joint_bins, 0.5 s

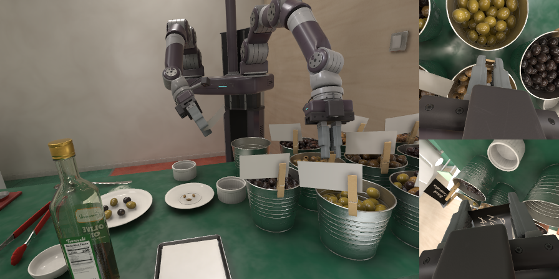R joints -33 56 20 62 83 30 14, 517 247 204, 17 71 -69, -73 -38 -57, 55. L joints 47 48 34 52 22 23 -33, 489 598 171, 38 20 -90, 52 -85 4, 12. Torso joints 772. Camera 1052 690 376, -75 -60 -29, -61 79 -7

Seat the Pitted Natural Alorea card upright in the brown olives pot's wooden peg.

128 128 128 128 128 128 128 145 128 128 128 128 128 128 128 29 128
